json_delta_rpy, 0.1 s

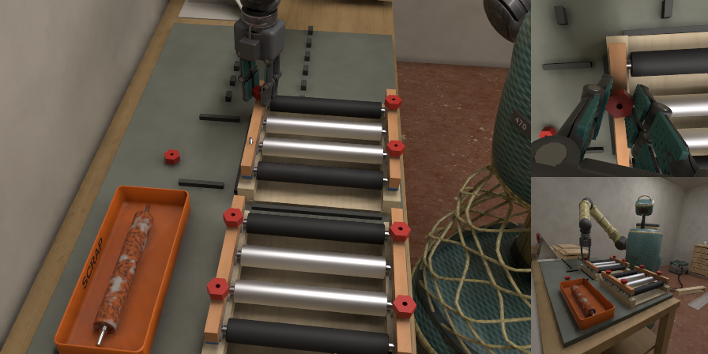R 655 -224 126, 1 1 -100, -69 73 0, 27. Base. Camera 977 692 814, -25 -68 -69, -94 34 0

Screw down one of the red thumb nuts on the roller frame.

{"arm": {"position": {"x": 0.3, "y": 0.1, "z": -0.2}, "rotation": {"roll": -0.1, "pitch": 0.4, "yaw": -12.3}, "grip": 0.20}}
